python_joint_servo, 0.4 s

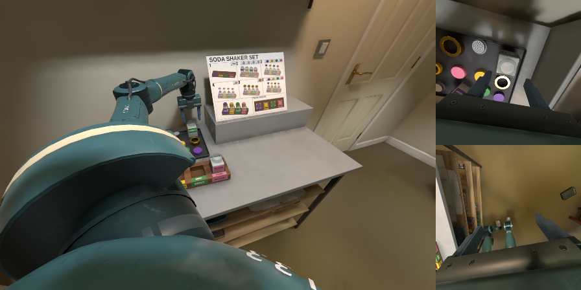R joints 114 39 -101 82 -73 97 -137, 516 -219 280, 0 0 -100, 0 -100 0, 110. L joints 84 80 -87 49 -89 87 -140, 373 702 121, 1 0 -100, 94 -33 1, 70. Torso joints 373. Base. Head 54 40. Camera 80 69 511, 45 62 -64, 81 -59 0
right.servo_j([1.981, 0.674, -1.756, 1.431, -1.266, 1.689, -2.396])
right.gripper.move(0.110)
left.servo_j([1.473, 1.392, -1.517, 0.847, -1.546, 1.520, -2.452])
left.gripper.move(0.070)
torso.move(0.373)
base.move(0.000, 0.000, 0.000)
head.move(0.937, 0.697)

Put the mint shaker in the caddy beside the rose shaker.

right.servo_j([1.982, 0.675, -1.756, 1.432, -1.266, 1.689, -2.396])
left.servo_j([1.473, 1.393, -1.517, 0.850, -1.546, 1.520, -2.450])
base.move(0.006, 0.017, 0.000)
head.move(0.934, 0.697)
